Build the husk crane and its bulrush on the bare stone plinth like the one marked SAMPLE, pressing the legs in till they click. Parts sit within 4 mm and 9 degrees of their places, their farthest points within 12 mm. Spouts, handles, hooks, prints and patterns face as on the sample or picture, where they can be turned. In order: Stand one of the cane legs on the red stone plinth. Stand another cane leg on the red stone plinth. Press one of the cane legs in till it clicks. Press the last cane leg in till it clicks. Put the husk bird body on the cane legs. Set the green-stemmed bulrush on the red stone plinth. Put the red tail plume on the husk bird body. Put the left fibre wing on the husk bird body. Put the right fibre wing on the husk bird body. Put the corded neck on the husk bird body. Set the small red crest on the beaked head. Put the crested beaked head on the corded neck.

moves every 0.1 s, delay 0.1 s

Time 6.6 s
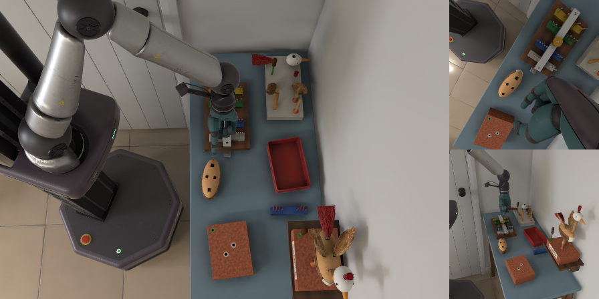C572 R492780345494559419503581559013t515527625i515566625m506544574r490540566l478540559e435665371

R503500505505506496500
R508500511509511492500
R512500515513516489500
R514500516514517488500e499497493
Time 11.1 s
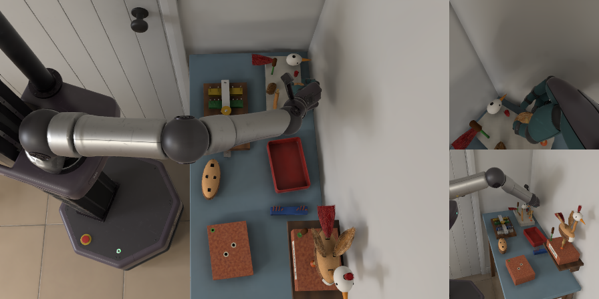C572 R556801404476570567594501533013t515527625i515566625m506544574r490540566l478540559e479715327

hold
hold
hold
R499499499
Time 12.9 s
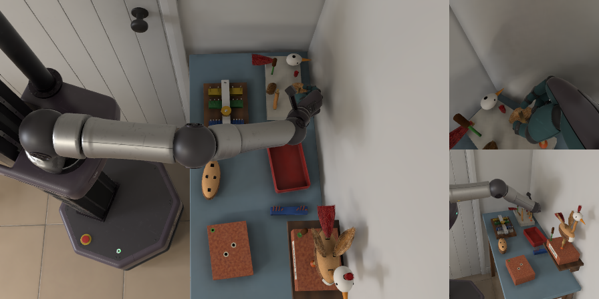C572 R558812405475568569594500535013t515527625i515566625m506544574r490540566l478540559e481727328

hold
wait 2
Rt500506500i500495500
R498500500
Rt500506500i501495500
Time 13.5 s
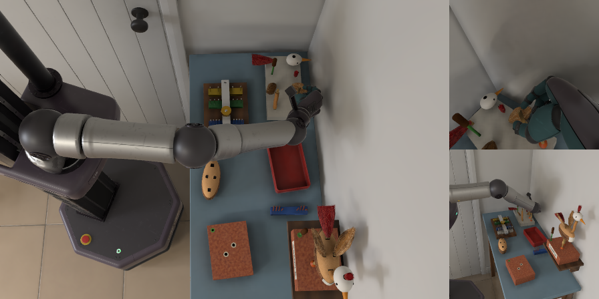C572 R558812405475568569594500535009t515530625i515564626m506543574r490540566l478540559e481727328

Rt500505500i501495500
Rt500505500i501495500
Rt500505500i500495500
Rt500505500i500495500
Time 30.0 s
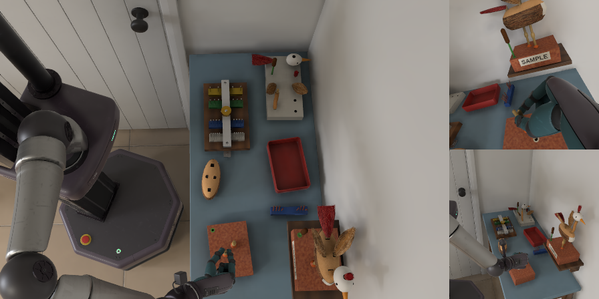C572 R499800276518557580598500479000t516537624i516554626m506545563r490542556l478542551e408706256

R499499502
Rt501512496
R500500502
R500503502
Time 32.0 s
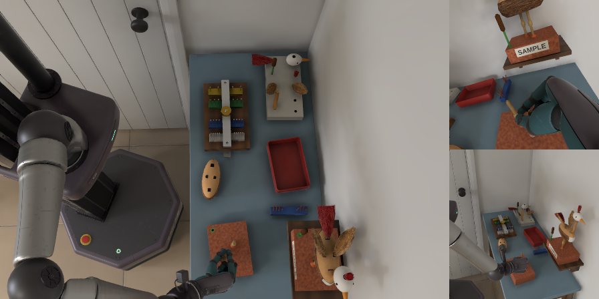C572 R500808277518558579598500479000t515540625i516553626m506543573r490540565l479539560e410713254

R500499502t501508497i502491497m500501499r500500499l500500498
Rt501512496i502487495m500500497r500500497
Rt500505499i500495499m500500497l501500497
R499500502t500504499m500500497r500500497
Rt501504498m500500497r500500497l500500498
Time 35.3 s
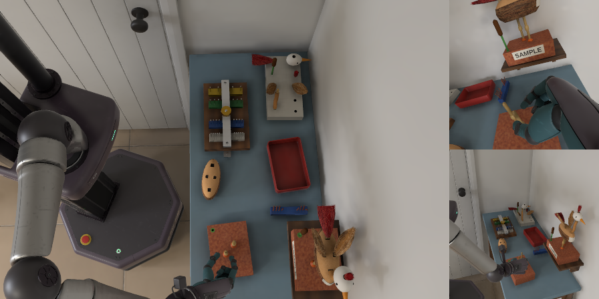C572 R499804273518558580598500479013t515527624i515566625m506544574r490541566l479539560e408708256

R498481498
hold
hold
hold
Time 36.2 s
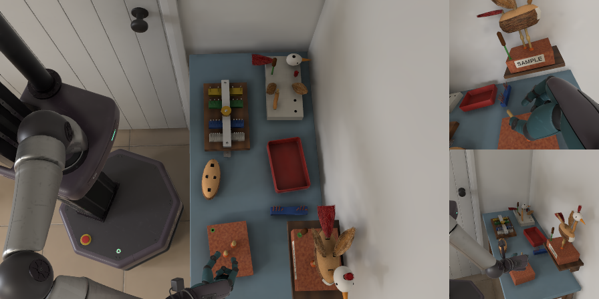C572 R498798272518558579598500479013t542540622i515590626m505547596r491539577l479538564e407705257

Rt521557457i510549476m497599514r491592533l481563537
Rt496547462i509528479m501581482r492590502l482577513
Rt486528478r499554482l486558490
Rt492510493i501501499m502511490l497518491
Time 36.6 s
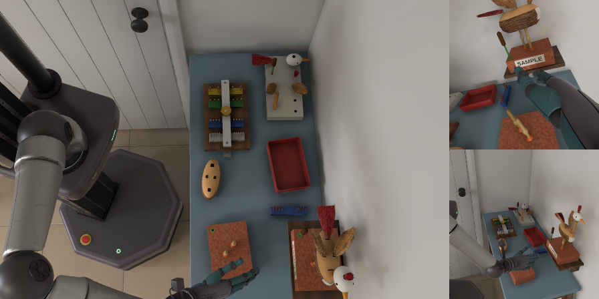C572 R498798272518558579598500479030t562601575i526641599m504650606r481635607l460613595e407705257

Rt496494506i494478518m500480514r502495504l499503497
Rt494479513i491445529m499431520r503455517l502480510
Rt483465512i492420522m501401488r506413496l511443505
Rt468459502i498429507m502420458r506416459l517427478
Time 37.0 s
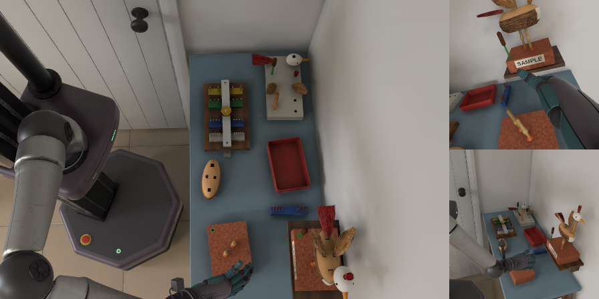C572 R498798272518558579598500479000t558589585i516591627m503581622r486589620l464591603e407705257

Rt465458497m503462456r504451450l514448458
Rt468458496i501483497l509482463
Rt472459493i499491498m500498493l503498483
Rt473460492i499493498m500500495r500500494l501500495
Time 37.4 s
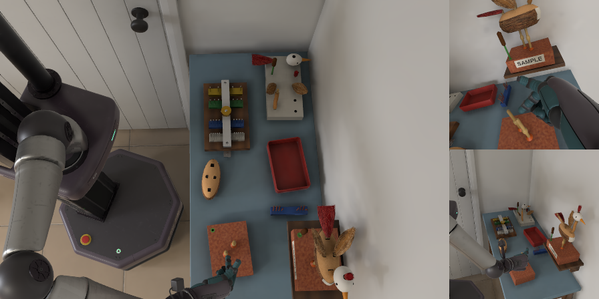C572 R498798272518558579598500479000t552587590i515558627m506544578r490540571l478539561e407705257

R500499502498502502500t473458490i499493498
R500498503494506507500t475459491i498494498m500500498
R500497505489510511500t485456484i498494498
R500496506486513514500t488466494i498496499
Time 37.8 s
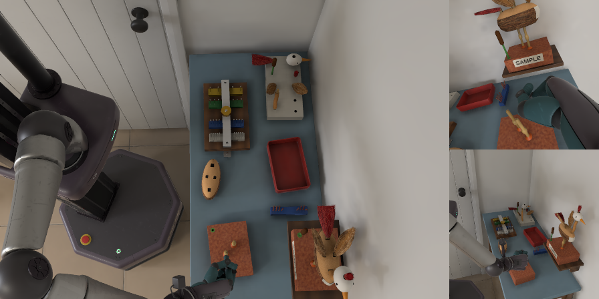C572 R498797272518563576596504474000t531556582i517551625m506544575r490540566l478539560e408700259

R499496507485514514500t494488500
R499496507484514513500t497496499
R500497507483514511500i498499499
R500497507482514510500t499500499i498500500
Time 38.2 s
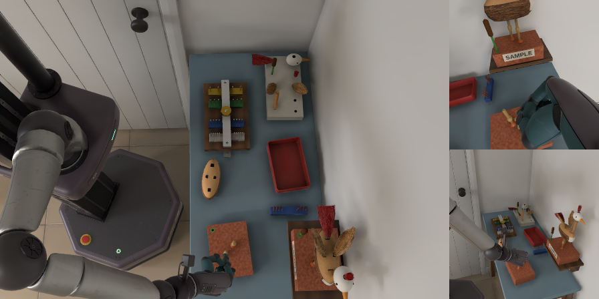C572 R499797273519577561590511458000t524544580i517547624m506544575r490540566l478539560e409688265

R500497507482514509500i499501500
R499497507481514508500t499500500
R499498508481514507500t498500500
R498498507480514506500i499500500
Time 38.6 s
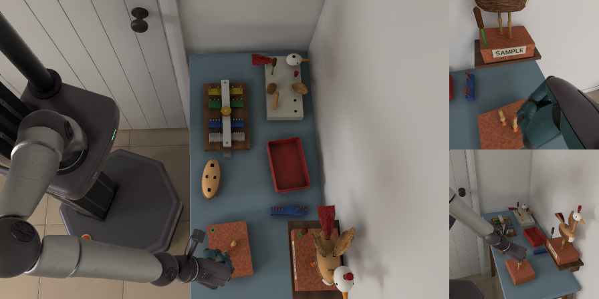C572 R499797275519589541581509442000t523544580i517548624m506544575r490540566l478539560e407683268

R498498507480513504500i500499500e489517487
R499497507479513502500
R499497507480513500500t499500500
R500497507479512498500
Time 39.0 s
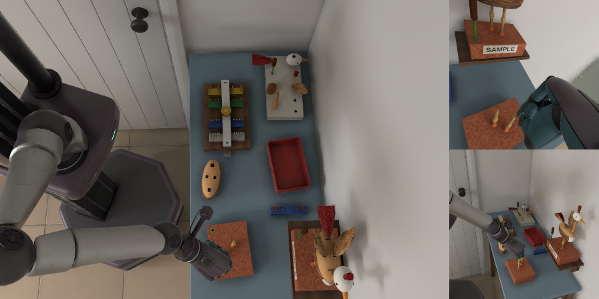C572 R498797276520597517571498430000t522544580i517548624m506544575r490540566l478539560e405688265

R500498508480511497500
R500498508480510495500e528519495
R499499508480510494500e533521496
R499501507480509493500e536524497
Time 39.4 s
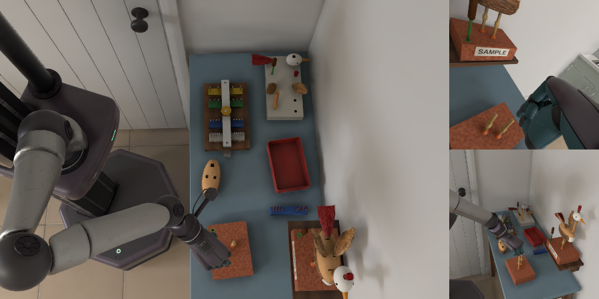C572 R499797277525597493562479425000t521544580i517547624m506544575r490540566l478539560e413693263

R499504506483507494500e535524498
R499510505
R499511503
R499509501498501499500
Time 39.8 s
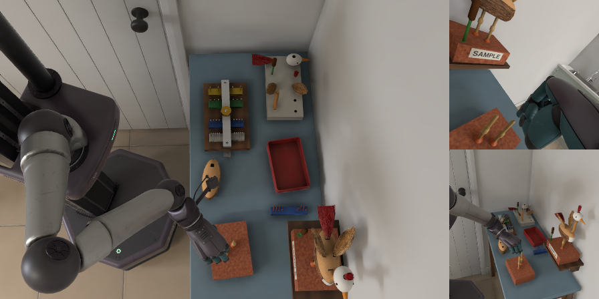C572 R499799278529593478556465425000t521544580i517547624m506544575r490540566l478539560e422700262

hold
hold
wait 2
R498500500
R498501500
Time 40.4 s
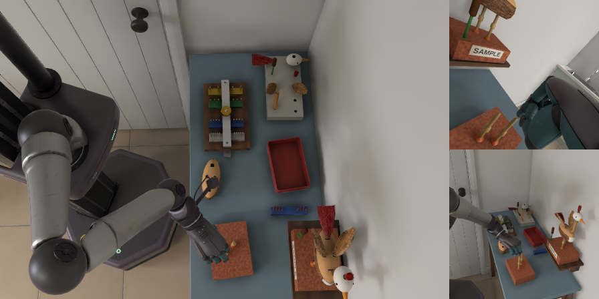C572 R499800278529593477556464425000t521544580i517547624m506544575r490540566l478539560e423702262

R498504500
R498507500
R499510500
R498512500
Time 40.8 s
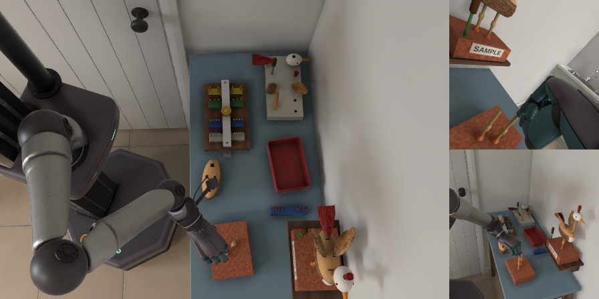C572 R499802278529593477556464425000t521544580i517547624m506544575r490540566l478539560e424703262

R499514500
R498515501i500501500
R498515500
hold
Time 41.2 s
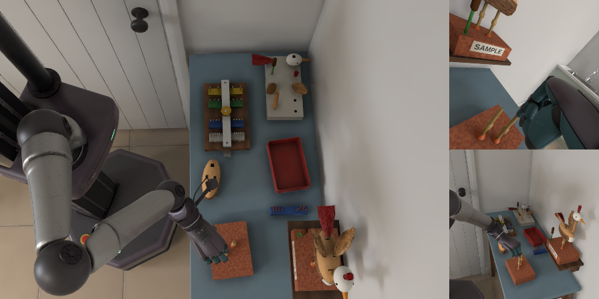C572 R499803278531592476555462426000t521544580i517547624m506544575r490540566l478539560e425705261

R498514500501500502500i500502501
hold
hold
hold
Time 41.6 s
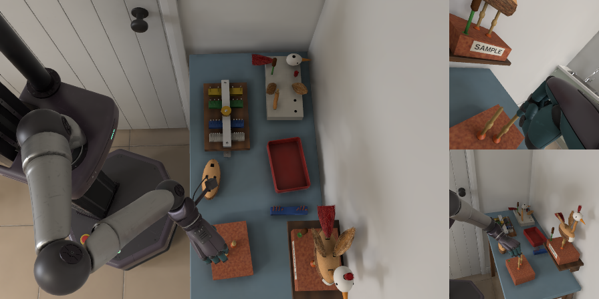C572 R498803278531592476555462426000t521544580i517550625m506544575r490540566l478539560e425705261

R500502499i500498499e497500499
R501491501
R508485508
R515482517
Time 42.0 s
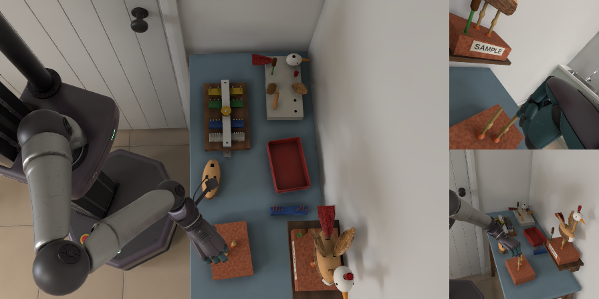C572 R499802278529593477556464425000t521544580i518546624m506544575r490540566l478539560e424703262

R517486521
R514494518i500502501
R508502512
R504506506
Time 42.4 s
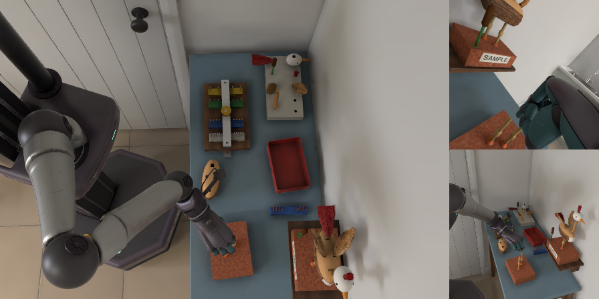C572 R504799284529593477556464425000t521544580i518547624m506544575r490540566l478539560e430702265

R501508502e505511498
R500509501
R499511500
R498513500
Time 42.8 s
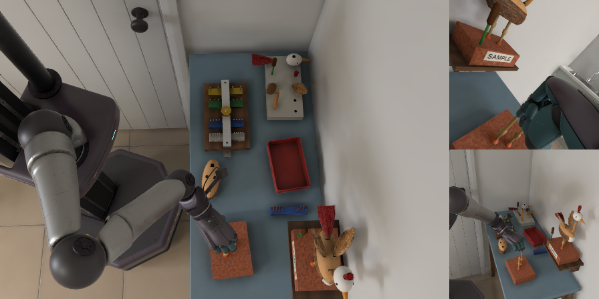C572 R505802285529593477556464425000t521544580i518547624m506544575r490540566l478539560e431705264

R498514500
R498515501
R498515500i499500500
R498514500
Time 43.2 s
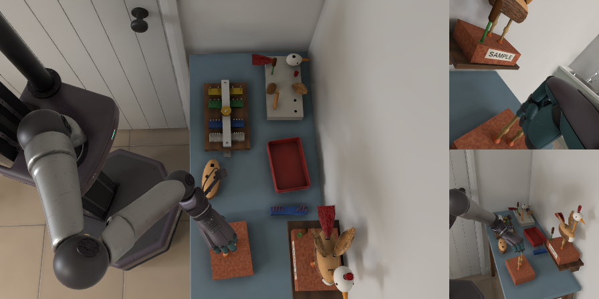C572 R505803285530592476556463426000t521544580i517548625m506544575r490540566l478539560e432707264

hold
hold
R497503501
R494491502i500498499e493490501
R489478505e487480502
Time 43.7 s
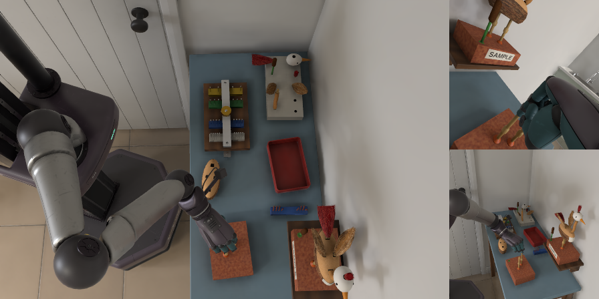C572 R504803285530592477556463426000t521544580i517549625m506544575r490540566l478539560e432706264

R485468507e482473503
R486470507i500499500
Ri500501501
hold
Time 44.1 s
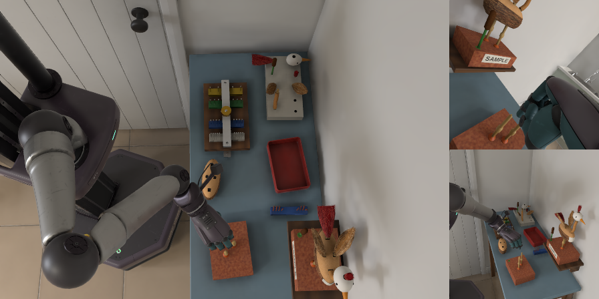C572 R500795287529593477556464425000t521544580i517547624m506544575r490540566l478539560e427699265

hold
hold
hold
Rt500500502i499504501
Rt499499515i499518504m500501511
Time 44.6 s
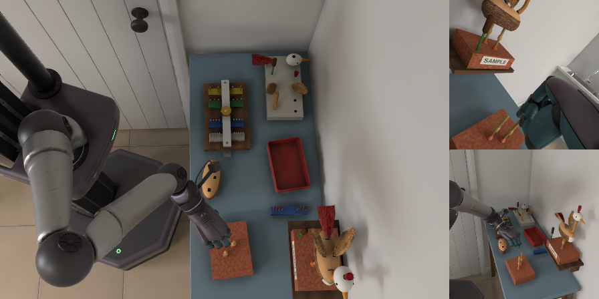C572 R500794287529593477556464425000t521544581i517547624m506544575r490540566l478539560e427699265

Rt497483537i499537504m499514534
Rt495455541i502549501m499537546
Rt496449527i505540498m501557537l501500500
Ri505526495m501548516
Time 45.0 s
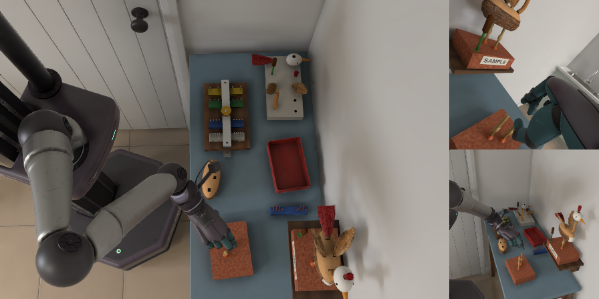C572 R500794287529593477556464425064t516506626i519593628m505577623r490540566l478539560e427699265

Rt499481498i505512497m501529503
hold
hold
hold
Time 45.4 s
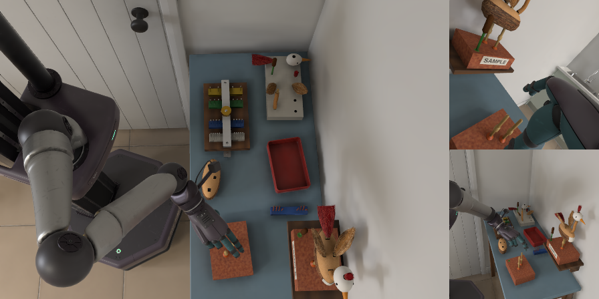C572 R500794287529593477556464425096t515488623i524605625m506606626r490540566l479539560e427699265

R495507515502493502500t500511501i500488500m500488499
R492514529505486505500t500515502i500488501
R489521541507479507500t500508501i500490500m500489500
R488523545507477508500t500504500i500497500m500495500e500507496
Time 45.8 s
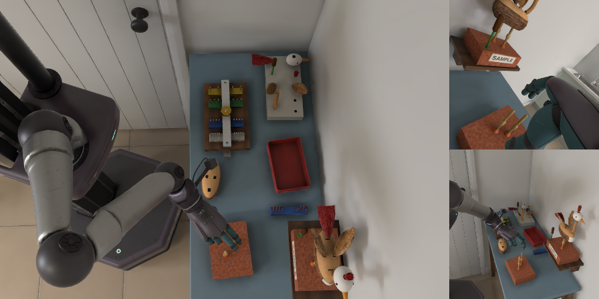C572 R498798294527595484566469431079t515500625i524593625m506594625r490540566l479539560e427699265

R488524546507476508500t500503500m500498500e501509496
R487524547507476508500t500513501i500494501m500495500r500500498l500501498e503510496
R488523547508476508500t500504500i500497500m500497500r501500500l501500500e505510498
R488523547508476508500t500512500i500493500m500493500r500501498l500500498e507510499
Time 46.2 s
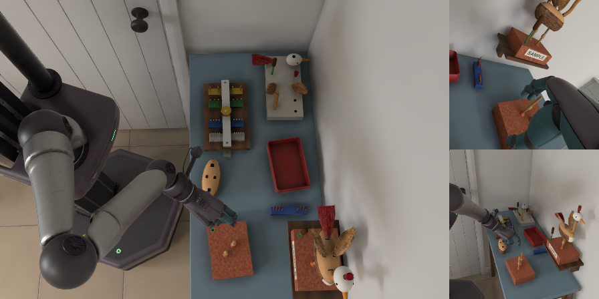C572 R494806309521598498584481449066t515508625i524588626m506589625r490540565l479539559e428702264

R488524546508476508500t500494499i500503499m501502500r500500501l500500501e509511499
R488524546508477508500l500500501e512513501
R489525546508477508500i500505500e515515502
R490526544507478508500e517518502
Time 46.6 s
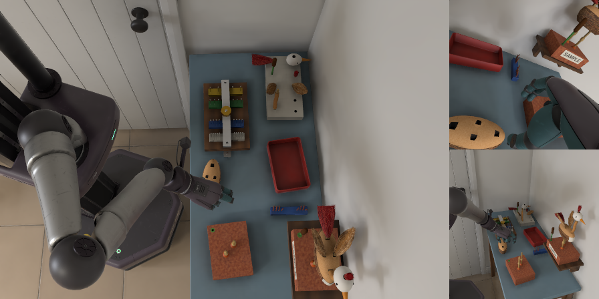C572 R490814325511599510596493472073t515503624i524591625m507591625r490540566l479539560e432706264

R492531537506482506500
R493534528504487505500
R495527517
R497516509501496501500
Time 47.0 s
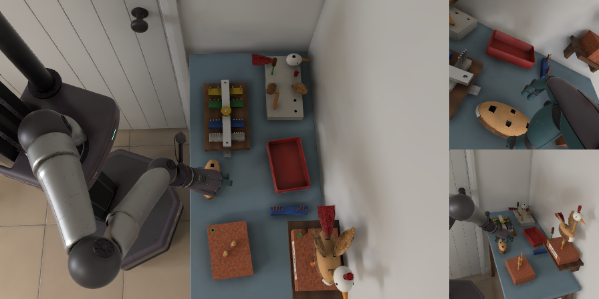C572 R488824335502599517599500488074t515502624i524591626m507591625r490540566l479539560e438715265

hold
hold
hold
hold
hold
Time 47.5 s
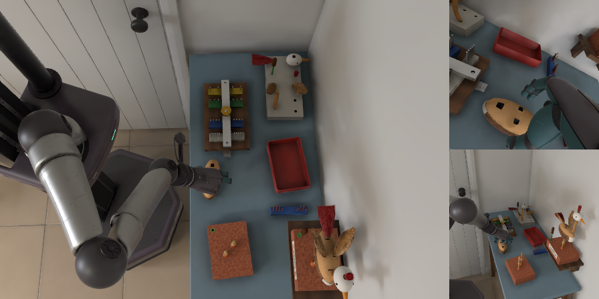C572 R488826336502599517599500490074t515502624i524591626m507591625r490540566l479539560e439716265

hold
R499499499
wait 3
R499509501500501500500
R499517502
R499522502
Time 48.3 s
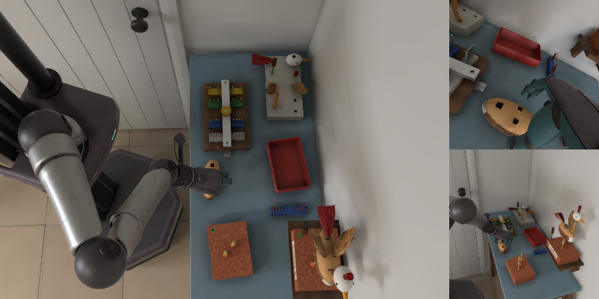C572 R488827336502599517599500489074t515502624i524591626m507591625r490540566l479539560e439718264

R499519502
R499512502
hold
R499502501
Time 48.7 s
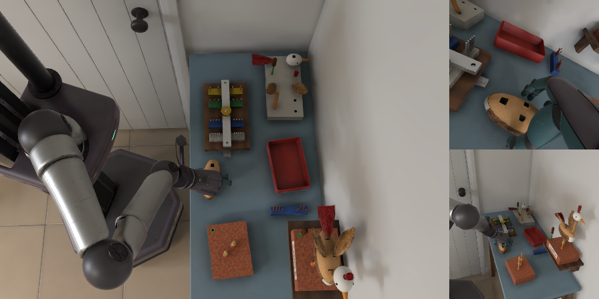C572 R488832336502599517599500489074t515502624i524591626m507591625r490540566l479539560e440724264

hold
hold
hold
R500500500501500500500t500505500i500496500m500495500
hold
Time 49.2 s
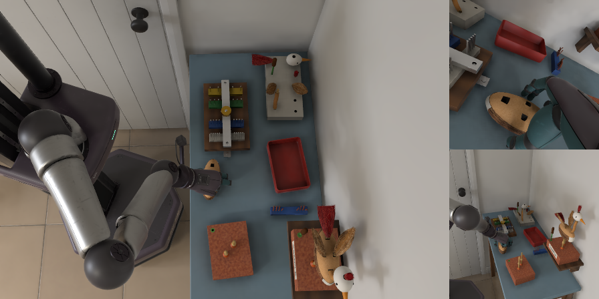C572 R488833336502599517599500489073t515503624i524591626m507590625r490540566l479539560e440724264

Rt500505500i500496500m500495500
R499500500t500505500i500496500m500495500
Rt500505500i500496500m500495500
Rt499505500i500496500m500495500
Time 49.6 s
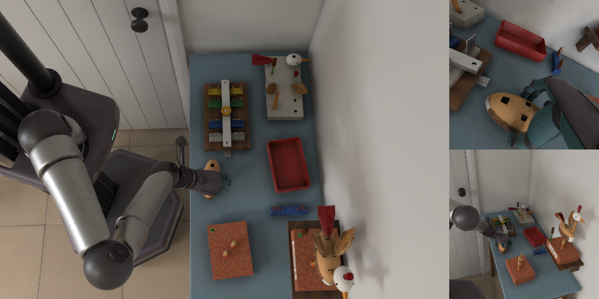C572 R488833336502598518599500489060t516510624i524585626m507583625r490540566l479539560e440724264

R499500500t499504500i500496500m500495500
Rt500504500i500496500m500495500
Rt500499500i500495500m499500500
Ri500495500
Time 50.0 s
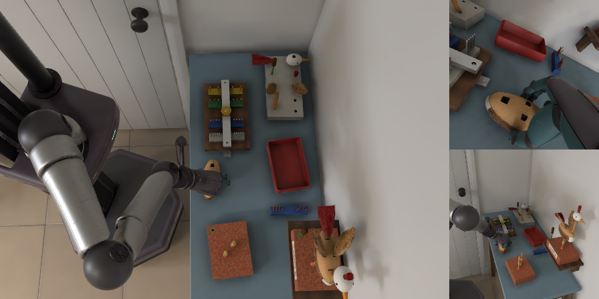C572 R488833336502598518599500489054t515511624i524580626m506580626r490540566l479539560e440724264

Rt500501500i500500499m500499500
Rt501513499i500496499m500494499r500500499l500500499
R499497500t502524497i499491499m500489498r500500497l501500497e498499499
R499494500t502530494i499486498m500485496e498497500
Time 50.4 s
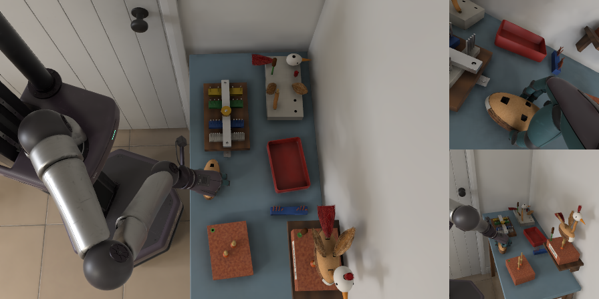C572 R488833336502598518599500489052t515513624i524580625m506580625r490540565l479539559e440724264

R499486500500501500500r500500497l501501497e497488500
R500477499500502500500t501529494i499484498m500484496r500500497l501500497e497479503
R500466497500505500500l500500498e495467505
R501458495500509500500r500500497l500500498e492459505
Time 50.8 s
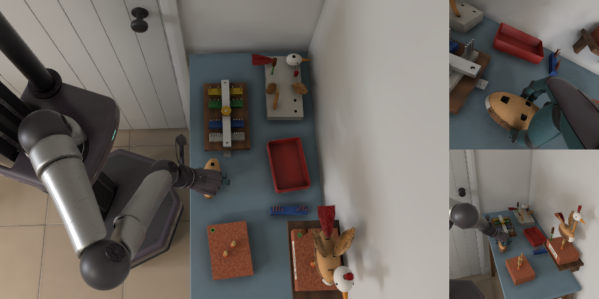C572 R488827336502598518599500487050t515514625i524579625m507579625r490540561l479539555e439719264

R501450491500514500500e489452508
R502448489500517500500t503530493r500501497l500501498e488450511
R501461491500514500500
R500478495
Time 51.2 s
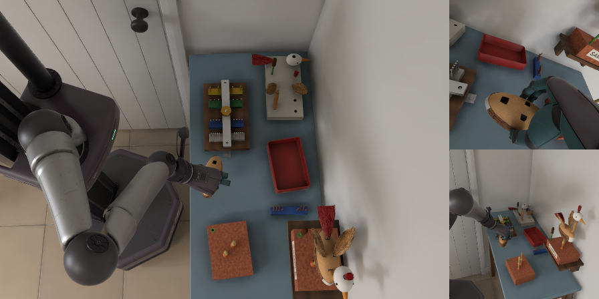C572 R489812333505598517596500471050t515514624i524579626m507579625r490541558l479540553e435704267

R499492498r500501498l500501498
hold
hold
Rr499502499l500501500
